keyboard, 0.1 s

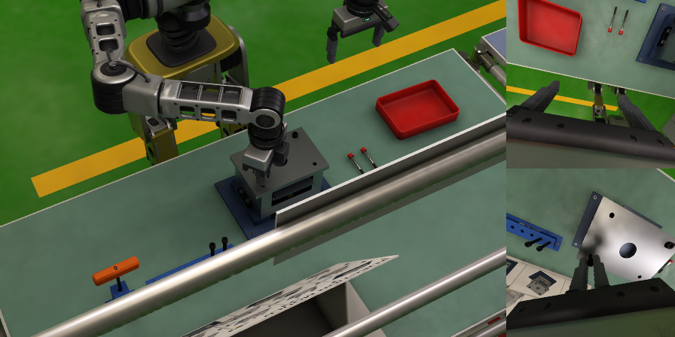R 46 1287 957, 0 100 0, 40 0 91, 12. L 250 1243 1282, 0 100 0, -88 0 -47, 110. Base. Camera 2374, 2 80 60, 100 -2 0

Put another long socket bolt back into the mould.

R> f5 x11
